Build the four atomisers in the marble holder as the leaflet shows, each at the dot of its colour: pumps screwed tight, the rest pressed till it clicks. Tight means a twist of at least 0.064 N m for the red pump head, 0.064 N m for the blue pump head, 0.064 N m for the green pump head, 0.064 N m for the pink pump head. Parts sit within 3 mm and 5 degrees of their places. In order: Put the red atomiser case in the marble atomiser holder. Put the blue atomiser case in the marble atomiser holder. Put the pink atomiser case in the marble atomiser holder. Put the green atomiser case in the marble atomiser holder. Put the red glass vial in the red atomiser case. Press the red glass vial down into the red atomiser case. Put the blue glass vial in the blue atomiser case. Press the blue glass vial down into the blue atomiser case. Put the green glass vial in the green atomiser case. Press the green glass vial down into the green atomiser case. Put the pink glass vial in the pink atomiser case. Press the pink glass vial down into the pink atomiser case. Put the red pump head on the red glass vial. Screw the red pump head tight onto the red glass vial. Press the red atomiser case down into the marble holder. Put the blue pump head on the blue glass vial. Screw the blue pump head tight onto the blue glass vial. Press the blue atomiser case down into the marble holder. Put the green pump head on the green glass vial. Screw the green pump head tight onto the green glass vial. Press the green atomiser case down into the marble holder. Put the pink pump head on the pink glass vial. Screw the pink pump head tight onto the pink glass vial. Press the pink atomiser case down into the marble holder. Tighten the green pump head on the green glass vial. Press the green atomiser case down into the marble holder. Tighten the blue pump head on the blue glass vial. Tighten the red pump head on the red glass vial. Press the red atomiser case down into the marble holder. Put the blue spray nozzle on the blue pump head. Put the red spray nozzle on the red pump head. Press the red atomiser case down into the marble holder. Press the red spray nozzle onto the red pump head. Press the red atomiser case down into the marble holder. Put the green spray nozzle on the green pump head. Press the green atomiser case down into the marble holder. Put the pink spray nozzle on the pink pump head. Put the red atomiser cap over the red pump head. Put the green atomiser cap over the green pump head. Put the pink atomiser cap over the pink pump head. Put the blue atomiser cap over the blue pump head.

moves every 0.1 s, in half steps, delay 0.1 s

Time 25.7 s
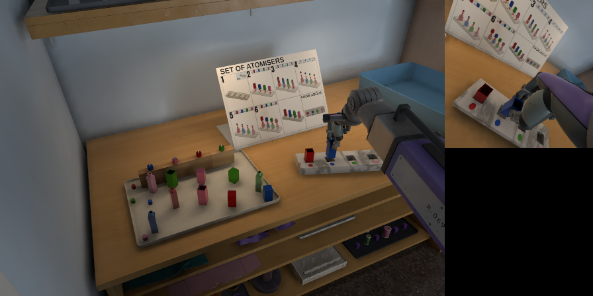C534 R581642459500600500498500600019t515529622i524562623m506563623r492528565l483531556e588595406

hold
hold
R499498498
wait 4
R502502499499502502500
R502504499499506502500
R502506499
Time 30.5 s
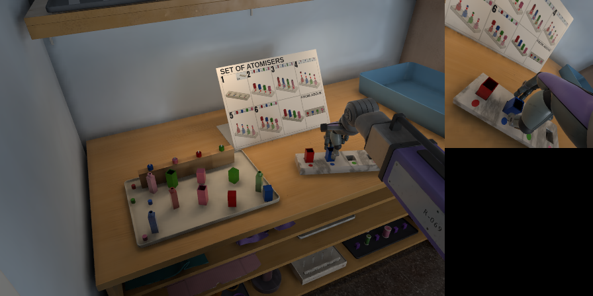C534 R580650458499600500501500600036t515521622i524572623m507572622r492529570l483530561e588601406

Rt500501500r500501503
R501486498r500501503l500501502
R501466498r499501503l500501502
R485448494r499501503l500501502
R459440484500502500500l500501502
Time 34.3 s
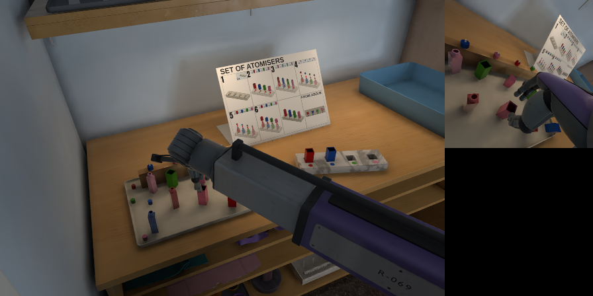C534 R477645420500600500522500598036t515522622i524573623m506573623r491531578l482533570e495596377

R502526499
R502520501
R502514501
R504508501
hold
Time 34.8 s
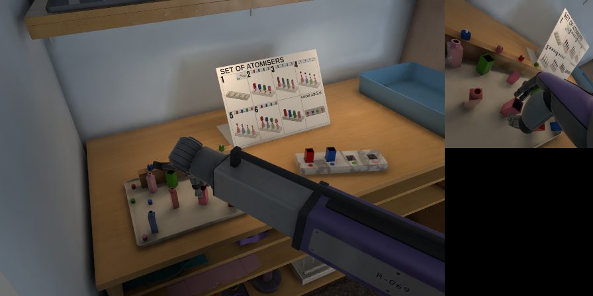C534 R477650420501600500523500597036t515522622i524573623m506573623r491531578l482533570e495601377

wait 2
Rt500503500i500494500m500495500l501500501
Rt500505500i500492500m500494500
Ri500492500m500494500
Rt500504500i500492499m500494499l500500501
Rt500504500i500493499m500494500
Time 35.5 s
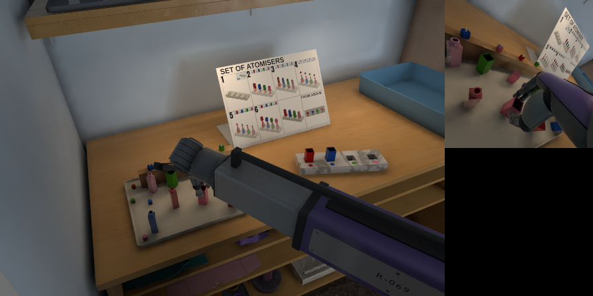C534 R477651420501600500523500597028t515525622i524567623m506568623r491531579l482532570e495602377

Rt500504500i500494499m500494500
Rt500499500i499500500m500498500
Rt501510497i499497499m500497498r500500498l501500499
Rt502520493i498493498m500493496r500499496l501499496
Rt503526490i498488497m499489495l502499496
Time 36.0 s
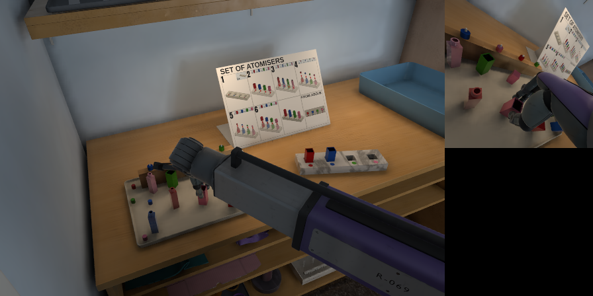C534 R477651420501600500523500597022t515526622i524562623m506563623r491531579l482532570e495602377

Rt502523491r500499496l502499496
Ri498486496m499488495r500499496l502500496
Rr500499496l501499496
Rr500499496l501499496
Rr500499496l500499496
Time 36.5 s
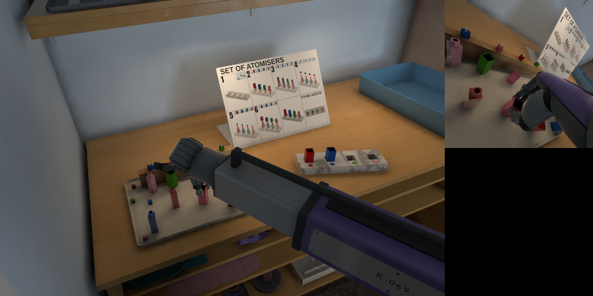C534 R477651420501600500523500597019t515529621i523562623m505563623r491530574l484531564e495602377

R502494499r500499496
R502476499r500499496l500500498
R508456500499498502500r500499496l500501498
R531436509
R558424517502496501500i498487497r500500496l500501499
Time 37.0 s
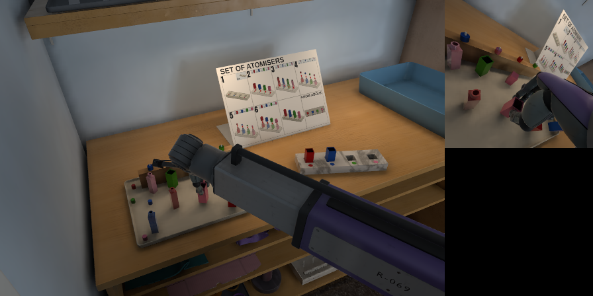C534 R478648420501600500522500597019t515529621i523562623m506562623r492528569l484530559e495599377

R583428522500494500500
R599442525500494500500
R609454528500494500500
R612462529
R612468529500496500500
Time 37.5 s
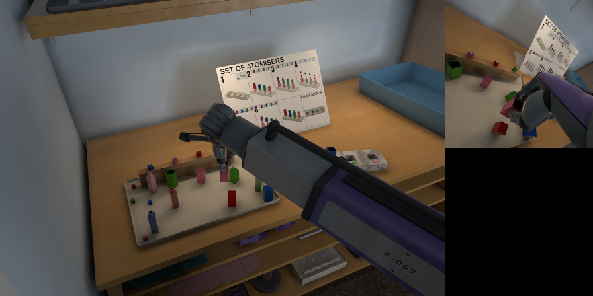C534 R494633425500600500518501598019t515528621i523561623m506562622r492528565l483531557e514586381

R614474529500496500500t502523492i499488497r500501498
R614480529500494500500
R616484530501494498500
R616486530502494499500
R616490530
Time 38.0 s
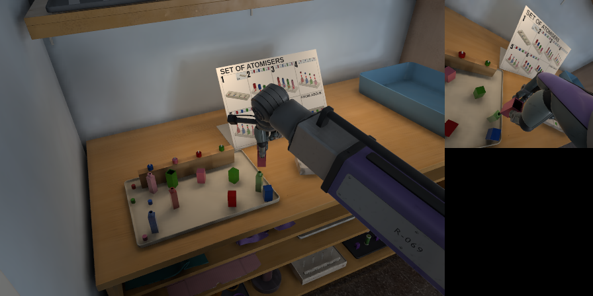C534 R521627432499600499514501599019t514528622i524561623m506562622r492529565l483531556e538582386

R616494530500496500500
R616496530500494500500
R616498532t503524491i498490497r500500498
R616498530501496498500
R618502531501496498500
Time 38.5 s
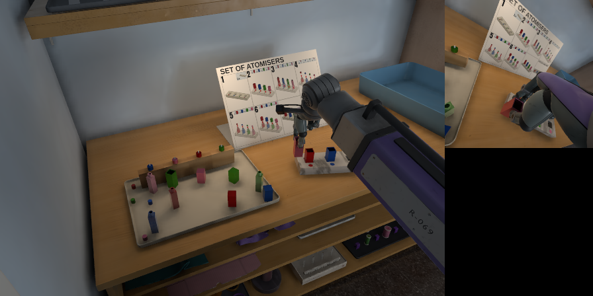C534 R551625441499600500509500600019t514528622i524560622m506562622r492529565l483531556e563582391

R616504530501494498500
R616508530500494500500
R614510529
R616514530502496501500
R614518529502494499500
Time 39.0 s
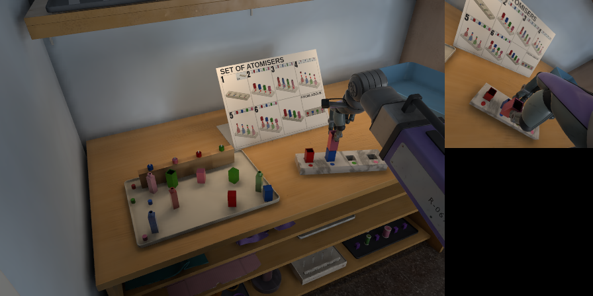C534 R579627449499600499504501600019t514528622i523561622m506562622r492529564l483531556e586583397

R614524529501494498500
R611528528501496498500
R605536527500496500500
R593544523500496500500
R568546518501496498500t504524491
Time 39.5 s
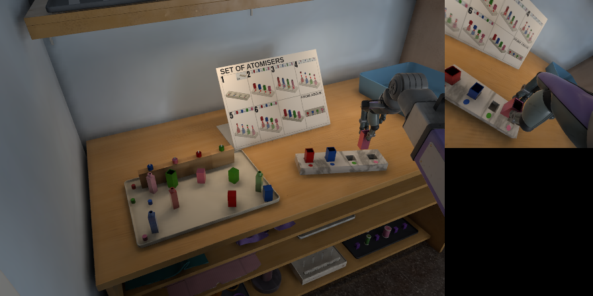C534 R606633456499600499500500600019t514528622i523561622m506562622r492529564l483531556e609588404

R541544510
R516526503
R504510499
hold
hold
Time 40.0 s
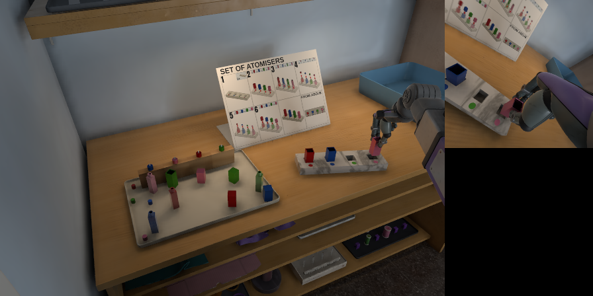C534 R616642459500600500498500600019t514528622i523561622m506562622r492529564l483531556e617595407

R500498500
hold
R498498499
hold
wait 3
R498500499499506502500
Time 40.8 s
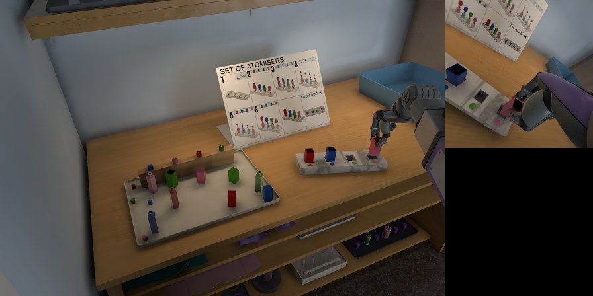C534 R616642459500600500498500600019t514528622i523561622m506562622r492529564l483531556e617595407

R498504501499510504500
R498508501
R500510500500504500500
R501510498500502500500
R501510498
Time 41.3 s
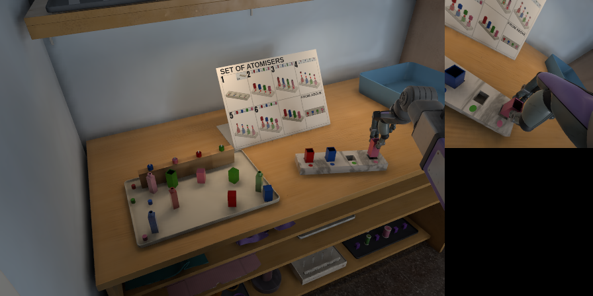C534 R615643459498600499503501600019t514528622i523561622m506562622r492529564l483531556e616596407

R500512500
R500512500
R500512500
R501510498
R501512498
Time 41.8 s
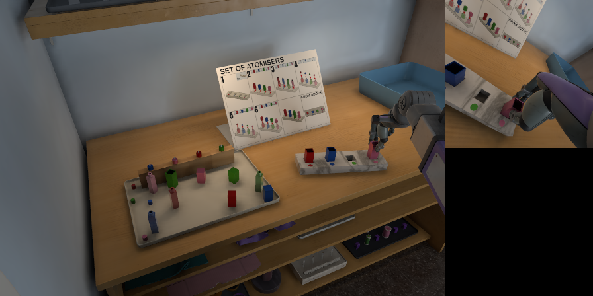C534 R615646459498600499503501600019t514528622i523561622m506562622r492529564l483531556e616598407

R501512498
R500510500
R500506500
R500504500
R498504499
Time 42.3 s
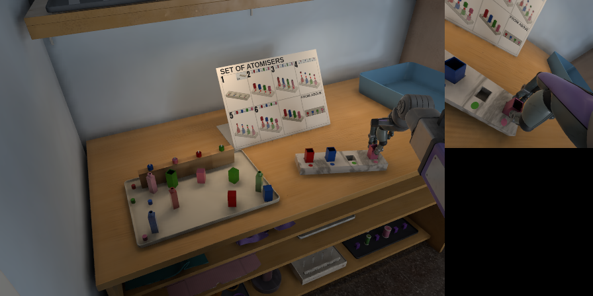C534 R615649459498600499503501600019t514528622i523561622m506562622r492529564l483531556e616601407

R498504499
R500506500
R501508498
R501510498
R500512500
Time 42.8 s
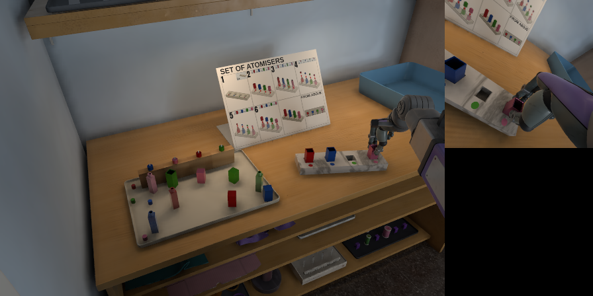C534 R615649459498600499503501600018t514528622i523561622m506562622r492529564l483531556e616601407

R500514500
R500516500
hold
R499500502
R500500500
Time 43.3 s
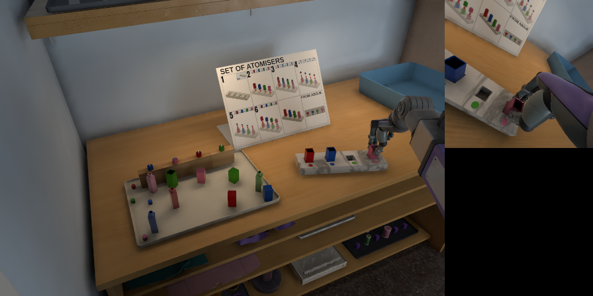C534 R615650459498600500503500600018t514528622i523561622m506562622r492529564l483531556e616602407

Rt505524491m500490496
hold
hold
hold
R500498500
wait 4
R500500500t502513496i499495499m500495498r500500499
Rt500501500i500501500m500501500r500499500l500499500
Rt500499500r499500500l500500499
Rm500501500r500500499l500501500
Rt500500499i500501500m500501500r500501500l500501500
Rt500499500m500501500l500500501
Rt500496500i500506500m500505500
Rt501493500i500511500m500509500r500501506l500500507
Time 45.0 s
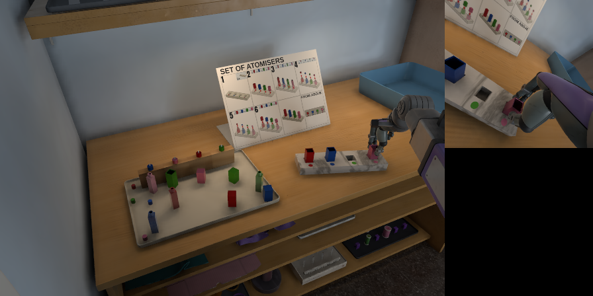C534 R615650459498600499503501600024t514525622i524563623m506564623r492529565l483532556e616601407

Rt501495500r500501507l500500505
Rt500499500r500501504l500500506
Rt500502500i500502500r499501503l500501508
Rr499501506l500501509
R499492498r499501503l500500505
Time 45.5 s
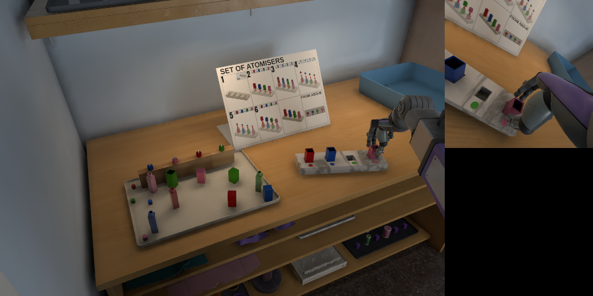C534 R615650459498600499503501600038t515520622i524573623m506573623r492530571l483531562e616601407

R499478498t500501500r500501503l500501504
R498468499
R498466499r500500501
R498476499
R501486498
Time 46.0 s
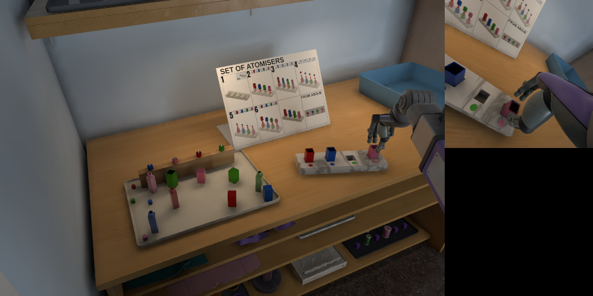C534 R615645459498600499503501600036t515522622i524573623m506573623r491532578l482532570e616597407

hold
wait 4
Rt500499501i500501500
Rt500493502i499509500m499492497
Rt500482502i496520499m499482488
Rt500474500i494526496m499471478
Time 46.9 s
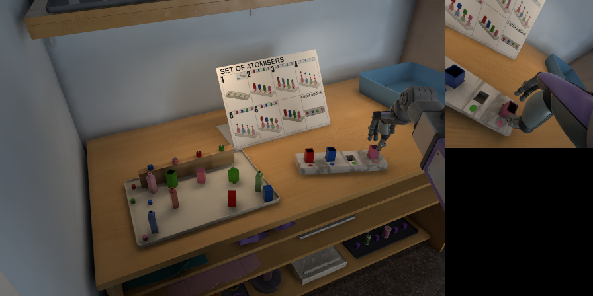C534 R615643459498600499503501600041t515518623i523578623m506569621r491532578l482532570e616596407

Rt500475498i495521495m501472470
Rt500484498i495512496m501484481
Rm501493489
Rm500497494
Rm500498495
